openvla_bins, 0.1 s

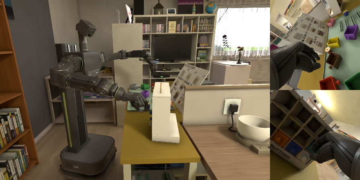R 37 92 733, 50 85 16, 85 -45 -28, 8, tips 12 29 104, 20 50 105, 5 50 106, -8 33 56, -18 33 50. L 167 -164 1476, 10 98 16, -56 -8 82, 6, tips 12 -31 104, 20 -48 105, 5 -49 105, -8 -34 55, -18 -33 50. Base. Camera 1200, -2 -96 -27

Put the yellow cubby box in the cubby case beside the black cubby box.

124 124 146 128 125 133 26 128 128 128 128 128 128 128 128 128 128 128 128 128 128 128 128 128 128 128 128 128 16 128 128 128 128 128 128 128 128 128 128 128 128 128 128 128 128 128 128
